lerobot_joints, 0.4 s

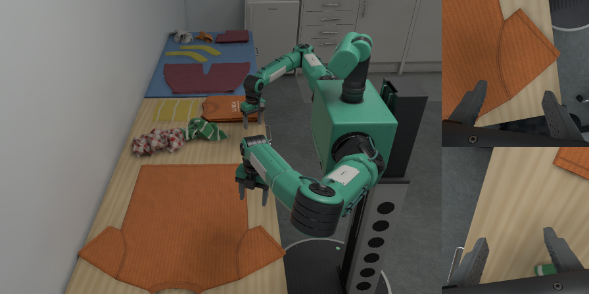R joints 102 87 -106 136 87 -87 107, 370 -383 940, 0 0 -100, 85 53 0, 68. L joints 124 56 -117 136 -76 78 -39, 393 227 1018, 0 0 -100, -92 39 0, 68. Torso joints 609. Base. Camera 451 1201 1896, 4 -82 -57, -100 -3 -3
{"right_j1.pos": 102.0, "right_j2.pos": 87.1, "right_j3.pos": -106.0, "right_j4.pos": 136.2, "right_j5.pos": 87.2, "right_j6.pos": -86.8, "right_j7.pos": 107.2, "right_grip.pos": 62, "left_j1.pos": 124.4, "left_j2.pos": 56.0, "left_j3.pos": -117.1, "left_j4.pos": 136.2, "left_j5.pos": -75.6, "left_j6.pos": 78.4, "left_j7.pos": -38.9, "left_grip.pos": 62, "t1.pos": 608.8, "forward.pos": 0.0, "left.pos": 0.0, "turn_left.pos": 0.0}

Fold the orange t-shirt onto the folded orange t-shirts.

{"right_j1.pos": 97.4, "right_j2.pos": 72.8, "right_j3.pos": -108.1, "right_j4.pos": 133.7, "right_j5.pos": 83.4, "right_j6.pos": -80.4, "right_j7.pos": 132.8, "right_grip.pos": 50, "left_j1.pos": 117.4, "left_j2.pos": 57.4, "left_j3.pos": -124.1, "left_j4.pos": 139.3, "left_j5.pos": -88.9, "left_j6.pos": 72.4, "left_j7.pos": -24.6, "left_grip.pos": 50, "t1.pos": 608.6, "forward.pos": 0.0, "left.pos": -0.1, "turn_left.pos": 0.0}
